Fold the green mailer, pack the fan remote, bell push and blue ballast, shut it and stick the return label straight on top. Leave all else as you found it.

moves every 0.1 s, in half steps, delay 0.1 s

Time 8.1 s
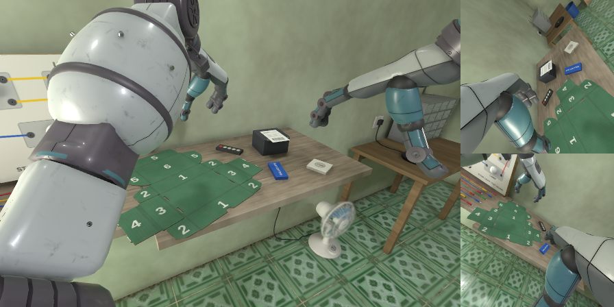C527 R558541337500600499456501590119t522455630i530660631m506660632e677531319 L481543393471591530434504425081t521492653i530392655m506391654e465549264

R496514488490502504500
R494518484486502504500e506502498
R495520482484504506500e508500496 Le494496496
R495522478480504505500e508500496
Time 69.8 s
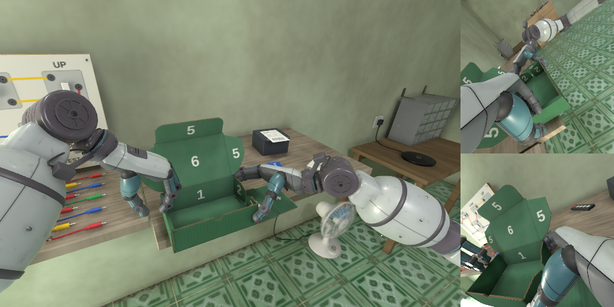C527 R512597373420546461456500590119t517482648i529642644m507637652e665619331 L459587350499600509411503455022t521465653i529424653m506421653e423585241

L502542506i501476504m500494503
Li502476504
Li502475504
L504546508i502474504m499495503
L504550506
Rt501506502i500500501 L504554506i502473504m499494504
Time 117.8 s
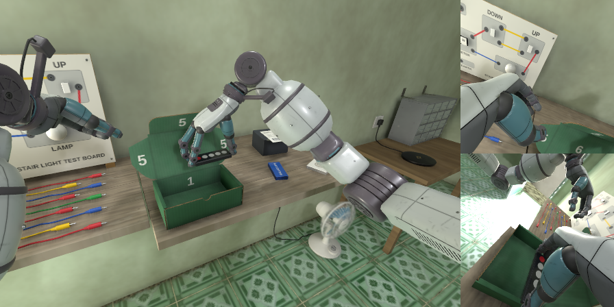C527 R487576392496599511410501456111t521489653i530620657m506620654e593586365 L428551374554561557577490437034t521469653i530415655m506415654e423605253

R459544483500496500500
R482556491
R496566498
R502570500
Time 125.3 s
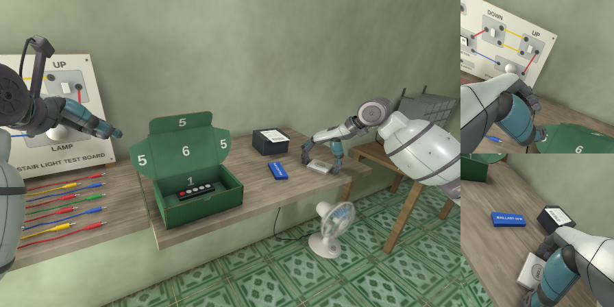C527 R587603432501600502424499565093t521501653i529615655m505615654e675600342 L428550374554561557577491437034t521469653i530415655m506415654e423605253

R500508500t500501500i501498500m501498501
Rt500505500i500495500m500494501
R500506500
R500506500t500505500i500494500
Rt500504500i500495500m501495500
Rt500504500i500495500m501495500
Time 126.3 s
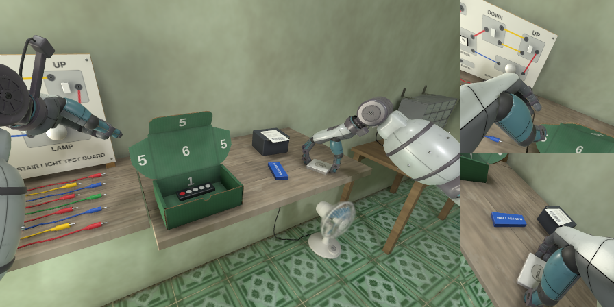C527 R587602432501600502424500565076t521511653i530606654m506608654e675600342 L428550374554561557577490437034t521469653i530415655m506415654e423605253

Rt500499500m500495500
Rt500503500i500497500m500499500
Rt500513499i500492500m500497499
Rt501523498i500487499m500495499
Rt501524497i500484499m500493499
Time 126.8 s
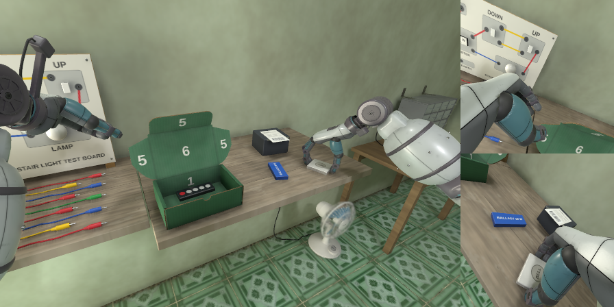C527 R587602432501600501424500565072t522513653i530605654m506605654e675600342 L428550374554561557577490437034t521469653i530415655m506415654e423605253

Rt501524497i500482499m500490499
R500504500i500481499
R500500500
R500492500
R498474498
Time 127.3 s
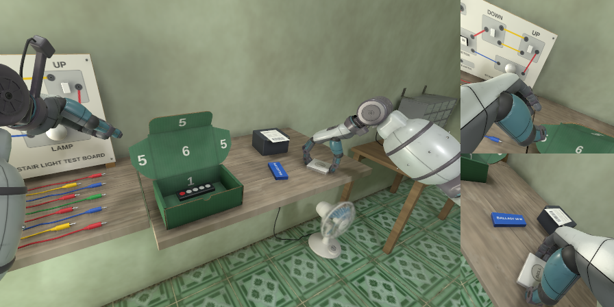C527 R587602432501600501424500565069t521514653i530604655m506604654e675600343 L428551374554561557577490437034t521469653i530415655m506415654e423605253

R490456496500498498500
R468452483500490500500
R445456470498482500500
R421466458498474500500
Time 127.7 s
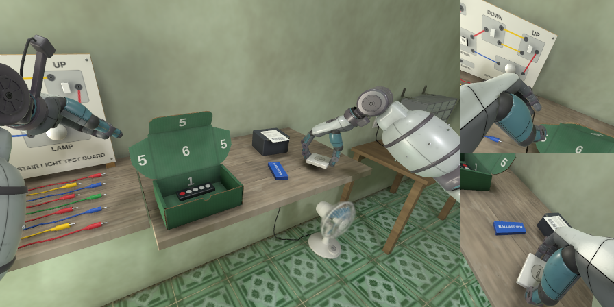C527 R583594430501600501421501561069t521514653i530603655m506604654e672597346 L428550374554561557577491437034t521469653i530415655m506415654e423605253

R409474451500470500500
R402478447500468500500
R402476447500468500500
R402478447498468500500
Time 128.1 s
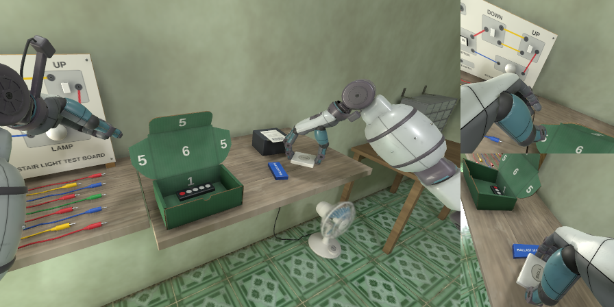C527 R564589420502600501410501543069t521514653i530603655m506604654e661598352 L428550374554561557577490437034t521469653i530415655m506415654e423605253

R404480447498468500500
R404480447498468500500
R402480445498468502500
R402482445498468502500
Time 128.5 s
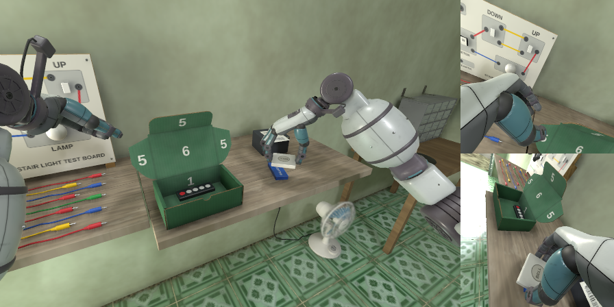C527 R544585409502600501402502522069t521514653i530603655m506604654e646597358 L428551374554561557577490437034t521469653i530415655m506415654e423605253

R402484445498468502500
R402486447500468500500
R402488445500468500500
R402490445498468500500
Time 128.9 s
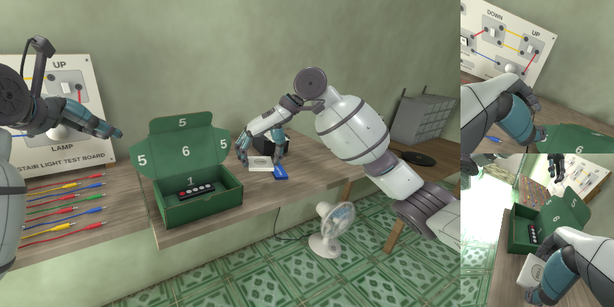C527 R523581398502600501400502498069t521514653i530603655m506604654e629596362 L428551374554561557577490437034t521469653i530415655m506415654e423605253

R402494445498468502500
R402496445500468502500
R402498445500468500500
R402498447498468500500
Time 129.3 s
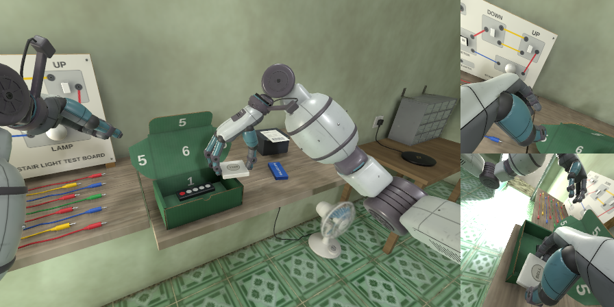C527 R503580386501600501403501475069t521514653i530603655m506604654e610595364 L428551374554561557577490437034t521469653i530415655m506415654e423605253

R405502449498468502500
R425510458500474502500
R449522470500482502500
R474540485
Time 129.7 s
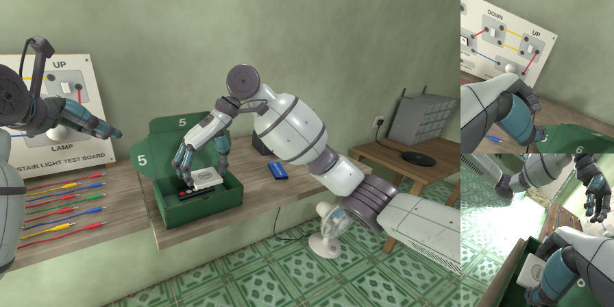C527 R485582376501600500410501456069t521514653i530603655m506604654e592592363 L428551374554561557577490437034t521469653i530415655m506415654e423605253

R492560496500498500500
R500570500
R500566500
R500556500
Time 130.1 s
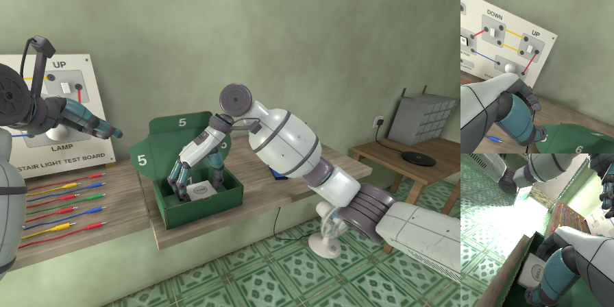C527 R483594375501600500411501454069t521514653i530603655m506604654e592598360 L428551374554561557577490437034t521469653i530415655m506415654e423605253

R500542500t502524497i499483498
R502528500
R502516500
R500508500
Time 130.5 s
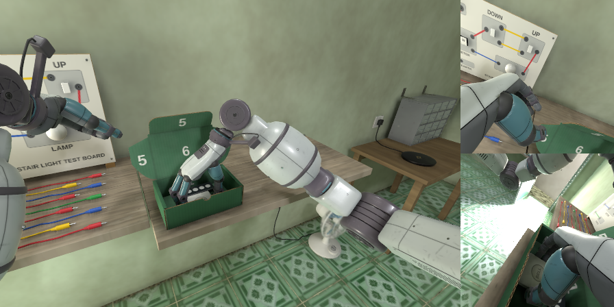C527 R483602375501600500411501454069t522514653i529603655m505604654e594603358 L428551374554561557577490437034t521469653i530415655m506415654e423605253

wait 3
R500504500t501513500i500492500m500496500
R500502500t499500500i500499500m500499500
R500498500t500499500i500501500m500501500
R500490500i500501500e502488508
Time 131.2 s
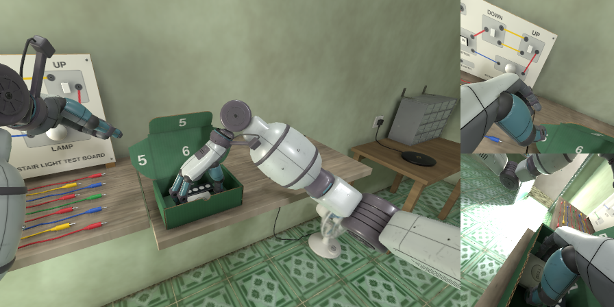C527 R483602375501600500411500454071t521512653i529603655m505604654e594604358 L428550374554561557577490437034t521469653i530415655m506415654e423605253

R500470500i500501500m500502500
R502446500t501500500i500501500
R504426502t500496500i500505500m500505500
R510420506500502500500t500493500i500506500m500506500
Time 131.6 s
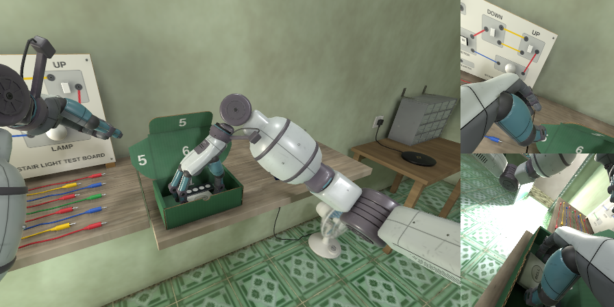C527 R483596376501600500411501454074t522512653i529605655m505606654e593600360 L428551374554561557577490437034t521469653i530415655m506415654e423605253

R529432523500504500500i500504500m500504500
R551454540500508500500t500497500
R570476556500512500500
R580488562500514500500i501500500
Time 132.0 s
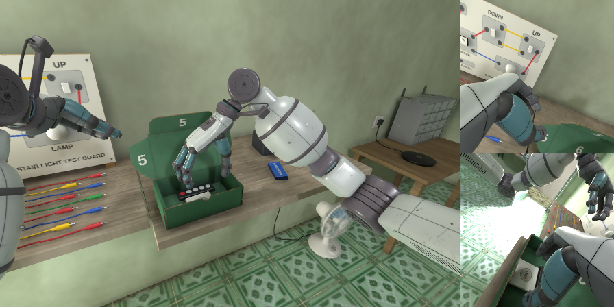C527 R489583380501600500410501457085t522505653i529610655m505611654e595593363 L428551374554561557577490437034t521469653i530415655m506415654e423605253

R586494567500514500500
R586500565500514500500
R586506565502514500500
R586512565502514498500
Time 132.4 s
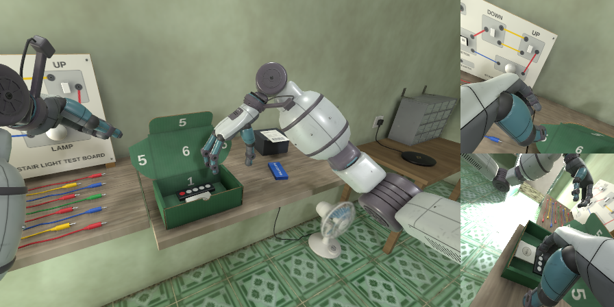C527 R506581393500600500406500466085t522505653i530610655m505611654e609592365 L428550374554561557577490437034t521469653i530415655m506415654e423605253

R586516565500514498500
R584522565500514498500
R584528565502514500500
R582528563502512500500
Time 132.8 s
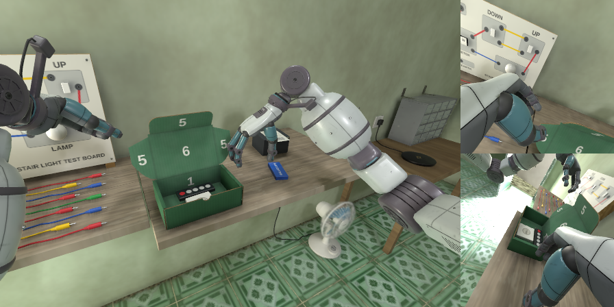C527 R524584406501600501403501476085t522505653i530610655m505611654e622593364 L428550374554561557577490437034t521469653i530415655m506415654e423605253

R582528561500512500500
R576526556500512498500e554496492
R561522546502510498500
R541514531502506500500
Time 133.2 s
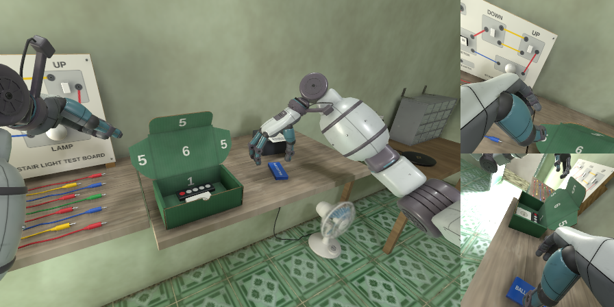C527 R541590419501600501401501485085t522505653i530610655m505611654e634594362 L428551374554561557577490437034t521469653i530415655m506415654e423605253

R520508515
R506502506
hold
hold
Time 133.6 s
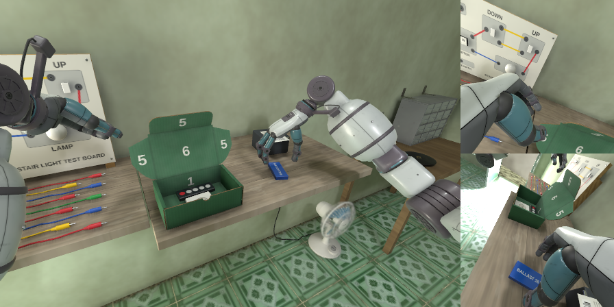C527 R546592423501600501401501487085t522505653i530610655m505611654e638594361 L428551374554561557577490437034t521469653i530415655m506415654e423605253

Rt500501500i500498500m501498500
Rt500505500i500495500m501495500
Rt500508500i500491500m500491500
Rt500511500i500495500m500495500
Rt500504500i500495500m500495500
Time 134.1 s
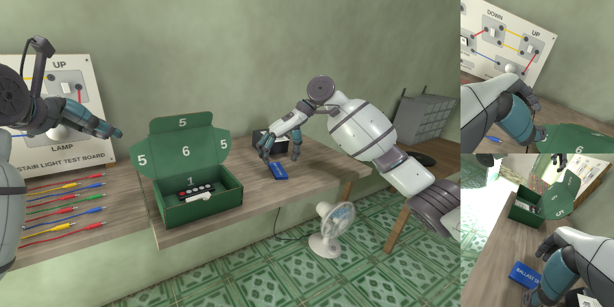C527 R546592423501600502401501487076t522509653i530605655m506606654e638594361 L428551374554561557577490437034t521469653i530415655m506415654e423605253

Rt500503500i500496500m500496500
Ri500498500m500499500
Rt500509500i500494500m500497500
Rt500501500i500499500m500498500
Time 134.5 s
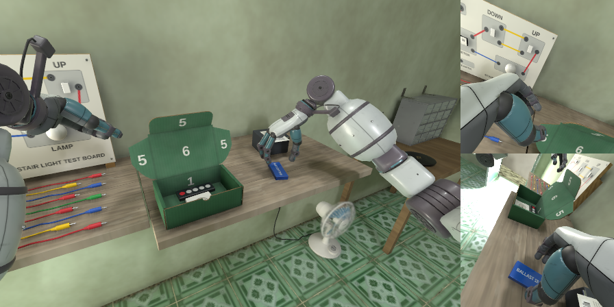C527 R546592423501600502401501487065t522515653i530600655m506601654e638594361 L428550374554561557577490437034t521469653i530415655m506415654e423605253

Rt500504500i500496500
Rt500498500i500502500
R502500500
hold
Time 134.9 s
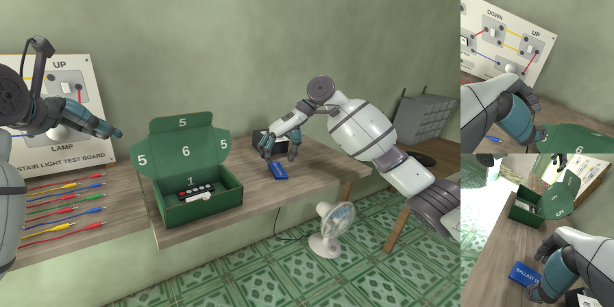C527 R546592423501600502401501487060t522519653i530598655m506599654e638594361 L428551374554561557577490437034t521469653i530415655m506415654e423605253

hold
Rt500499500
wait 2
R500508500
R500518500
R500530500
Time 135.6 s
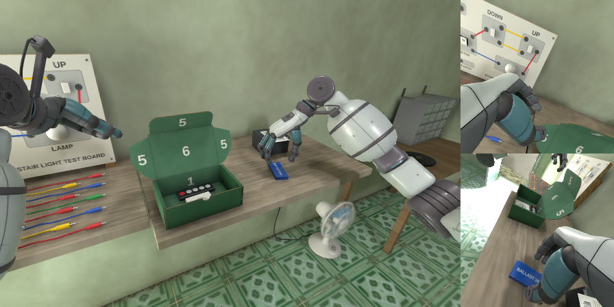C527 R546593423501600502401501487062t522517653i530599655m506599654e638594361 L428550374554561557577490437034t521469653i530415655m506415654e423605253

R500536500
R500540498
R500540498
R500530500
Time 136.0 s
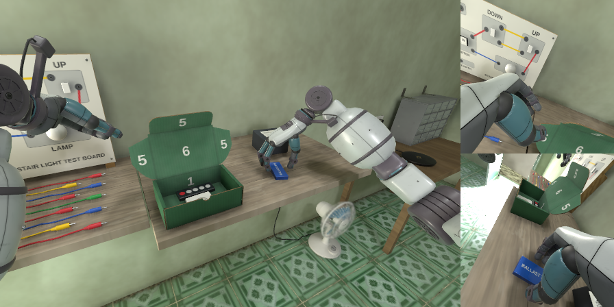C527 R546600423501600502401501487062t522517653i530599655m506599654e639598360 L428551374554561557577490437034t521469653i530415655m506415654e423605253

R502522500
R502514500
hold
hold
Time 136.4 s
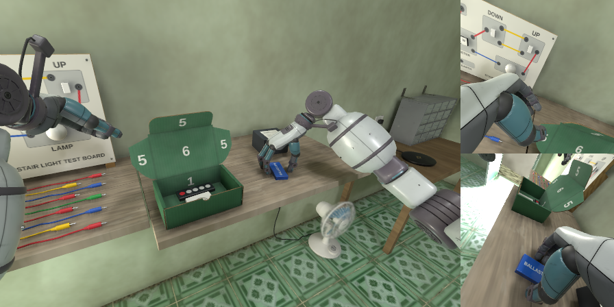C527 R546602423499600502401500487062t522517653i530599654m506599654e640600358 L428550374554561557577491437034t521469653i530415655m506415654e423605253

R500510502500500496500t500502500i500498500m500498500
R500508502t500505500i500495500m500495500
R500506500
R500504500t500505500m500495500
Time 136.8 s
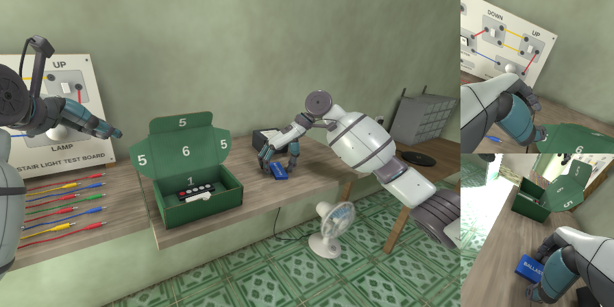C527 R546602423500600501401500487057t522520653i530598654m506596654e640600358 L428550374554561557577491437034t521469653i530415655m506415654e423605253

Rt500504500i500495500m500495500
Rt500504500m500495500
Rt500504500i500495500m500495500
Rt499504500i500495500m500495500
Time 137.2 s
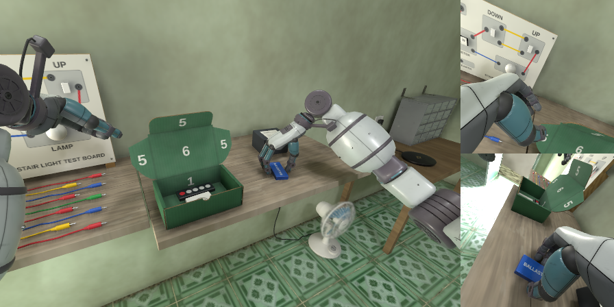C527 R546602423500600502401500488048t522525654i530596654m506590654e640600359 L428550374554561557577490437034t521469653i530415655m506415654e423605253

Rt499504500m500499500
Rt499499500i500495500m500501500
Ri500495500
Ri500495500
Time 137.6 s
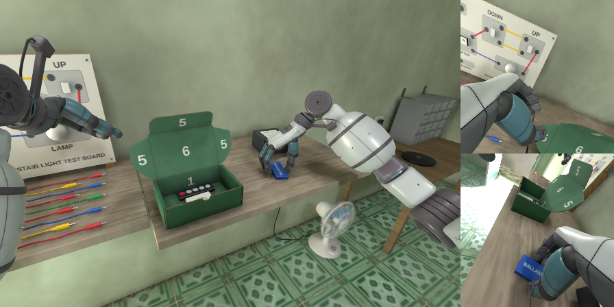C527 R546602423500600502401500488046t521525654i530594655m506590655e640600359 L428550374554561557577491437034t521469653i530415655m506415654e423605253

Ri500495500
Ri500494500
hold
Ri500494500
Ri500494500
Ri500493500
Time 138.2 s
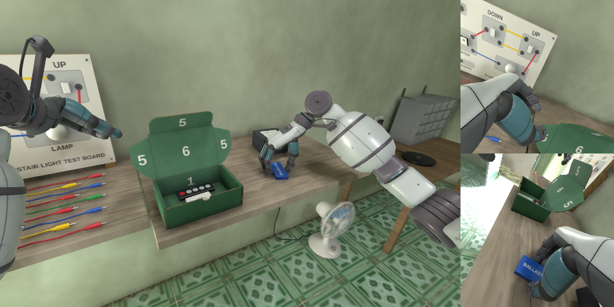C527 R546602423500600502401500488045t521524654i530589655m506589655e640600359 L428550374554561557577491437034t521469653i530415655m506415654e423605253

R502504502i500496500
Rt501511498i500493498m500497499
Rt502520496i500488496m500494498
Rt502526494i500483495m500492498
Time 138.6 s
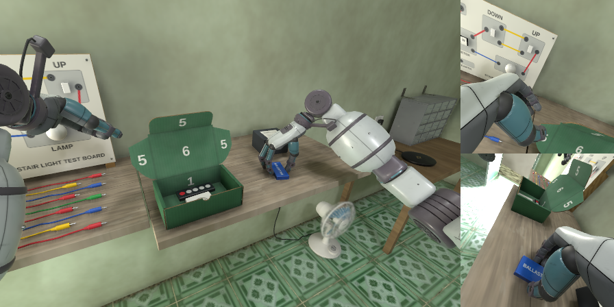C527 R546602423500600502401501488042t521526653i530587655m506588654e640599359 L428550374554561557577490437034t521469653i530415655m506415654e423605253

R502504500
hold
R502502500
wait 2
R500496500
R500488500
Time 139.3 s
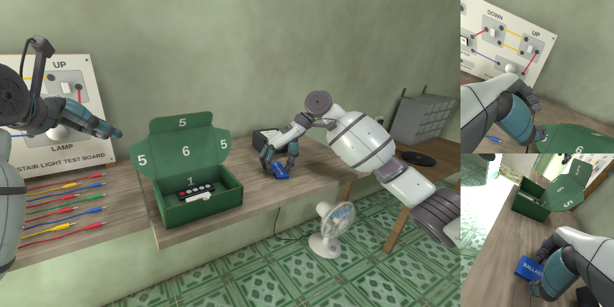C527 R546602423501600502401501488040t521527653i530587655m506588654e640599359 L428550374554561557577490437034t521469653i530415655m506415654e423605253

R498470498
R492452490
R473444473500496500500
R451448455500492500500
